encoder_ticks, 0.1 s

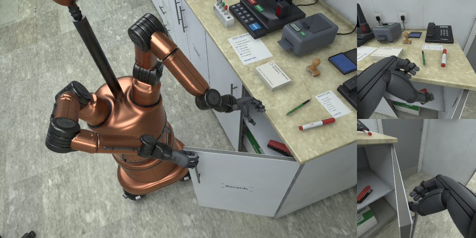R joints -5 62 30 112 6 -24 -6, 418 223 835, -20 66 -73, 93 35 6, 11, tips 12 28 104, 18 51 105, 3 52 106, -10 52 102. L joints -38 27 -68 116 100 -38 2, 437 487 990, 59 39 -70, 55 -83 0, 56, tips 13 -5 105, 18 -73 106, 3 -73 106, -11 -74 102. Torso joints 25. Camera 921 137 1832, -58 7 -81, 33 93 -15
1990,2750,2394,3325,2120,1773,1984,11,12,28,104,18,51,105,3,52,106,-10,52,102,1618,2357,1279,3367,3182,1614,2070,56,13,-5,105,18,-73,106,3,-73,106,-11,-74,102,25

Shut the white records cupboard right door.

1931,2777,2405,3348,2149,1705,1985,12,13,27,105,18,51,105,3,52,106,-11,52,102,1613,2315,1266,3342,3202,1588,2007,56,13,-5,105,18,-73,106,3,-73,106,-11,-75,102,25
